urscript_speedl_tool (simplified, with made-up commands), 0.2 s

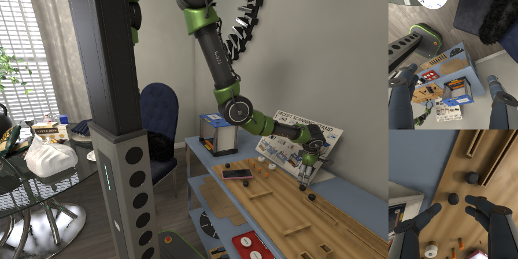R 492 516 730, -5 100 -5, -65 -7 -76, 44, tips 0 -31 146, 12 30 146, -12 30 147. L -427 190 1306, 32 94 -10, 29 0 96, 126, tips 0 75 145, 12 -74 147, -12 -74 147. Base. Camera 582, -1 34 94, 100 2 0

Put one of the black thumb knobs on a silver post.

right: speedl(in_tool([-0.006, 0.000, 0.073, 0.00, 0.00, 0.00]), a=5)
right: rq_move(167)
right: set_thumb([0.000, 0.000, 0.000])
right: set_index([0.000, 0.000, 0.000])
right: set_middle([0.000, 0.000, 0.000])
left: speedl(in_tool([0.000, 0.000, 0.000, 0.00, 0.00, 0.00]), a=5)
left: rq_move(0)
left: set_thumb([0.000, 0.000, 0.000])
left: set_index([0.000, 0.000, 0.000])
left: set_middle([0.000, 0.000, 0.000])
set_base([0.000, 0.000, 0.00])
